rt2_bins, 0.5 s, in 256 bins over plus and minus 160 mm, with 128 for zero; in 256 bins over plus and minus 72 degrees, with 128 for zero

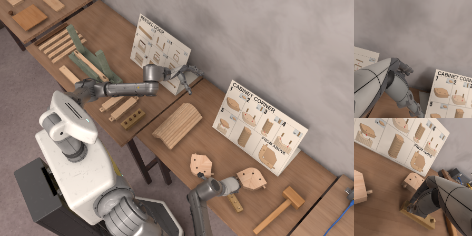R 509 -213 47, 0 0 -100, 99 -12 0, 0, tips 17 41 135, 17 62 136, 7 48 74, -11 45 65. L 658 245 272, 39 -66 -64, -86 -51 1, 104, tips 9 10 133, 25 -112 135, 6 -113 135, -11 -113 131. Camera 145 -606 1572, 21 48 -85, 83 -55 -10

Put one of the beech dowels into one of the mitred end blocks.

0 128 132 161 128 128 129 254 128 128 128 128 128 128 128 128 128 128 128 128 128 128 128 128 128 128 0 128 128 128 128 128 128 128 128 128 128 128 128
